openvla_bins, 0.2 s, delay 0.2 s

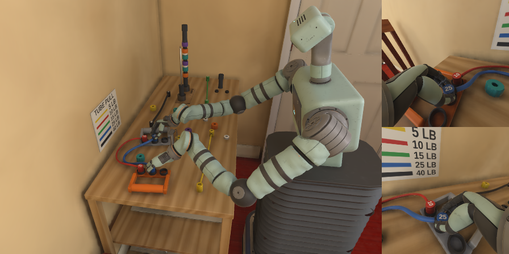R -178 43 1267, -50 85 16, -53 -44 72, 17, tips 13 22 104, 19 50 105, 3 53 105. L -161 165 1081, -45 46 76, 68 -37 63, 18, tips 12 -23 104, 18 -54 105, 4 -54 105. Base. Camera 773, -1 -84 -55

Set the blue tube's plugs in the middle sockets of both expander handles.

128 128 128 129 128 128 8 128 128 128 128 128 128 128 128 128 128 128 128 128 128 128 10 128 128 128 128 128 128 128 128 128 128 128 128
